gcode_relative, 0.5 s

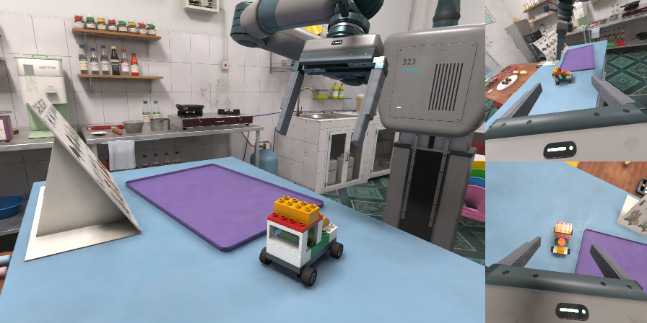R 667 -38 1061, 45 2 -89, 4 -100 0, 128. L 562 304 1109, 25 -90 -35, -97 -20 -17, 128. Base. Camera 1102 204 1135, -70 -67 -26, -69 72 1

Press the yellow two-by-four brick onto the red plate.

T1 G91 G1 X-0.5 Y-0.5 Z0.4
T2 G91 G1 X0.3 Y0.2 Z-0.2
